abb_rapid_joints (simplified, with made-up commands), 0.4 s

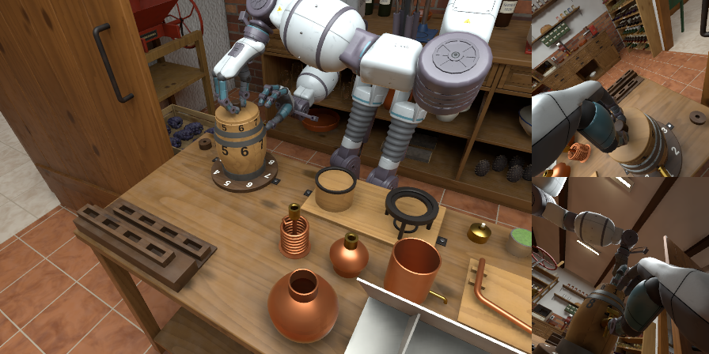R joints -19 14 -12 100 1 50 7, 437 -120 127, 94 34 -9, 8 3 100, 65, tips 21 15 153, 34 100 154, 9 101 154. L joints 61 24 -75 114 22 -97 81, 577 -71 233, 0 -1 -100, -100 -8 0, 16, tips 21 -36 153, 30 -74 154, 6 -69 154. Torso joints 568. Base. Camera 996 644 654, -44 -63 -64, -79 61 -6
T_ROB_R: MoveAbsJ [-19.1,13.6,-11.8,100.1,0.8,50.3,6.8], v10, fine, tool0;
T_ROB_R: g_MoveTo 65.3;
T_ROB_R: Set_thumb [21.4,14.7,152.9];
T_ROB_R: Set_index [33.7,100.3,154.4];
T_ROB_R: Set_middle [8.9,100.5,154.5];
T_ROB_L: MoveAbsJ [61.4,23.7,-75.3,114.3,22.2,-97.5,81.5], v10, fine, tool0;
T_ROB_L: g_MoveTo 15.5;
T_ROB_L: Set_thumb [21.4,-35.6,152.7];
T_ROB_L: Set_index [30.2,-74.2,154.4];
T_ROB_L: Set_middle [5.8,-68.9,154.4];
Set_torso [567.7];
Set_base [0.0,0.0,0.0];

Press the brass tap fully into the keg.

T_ROB_R: MoveAbsJ [-18.2,13.4,-12.0,100.8,0.7,48.9,6.8], v40, fine, tool0;
T_ROB_R: g_MoveTo 65.6;
T_ROB_R: Set_index [33.7,100.0,154.4];
T_ROB_R: Set_middle [8.8,100.0,154.4];
T_ROB_L: g_MoveTo 0.8;
T_ROB_L: Set_thumb [22.9,-49.5,148.9];
T_ROB_L: Set_index [29.7,-64.0,151.1];
T_ROB_L: Set_middle [5.6,-65.8,153.2];
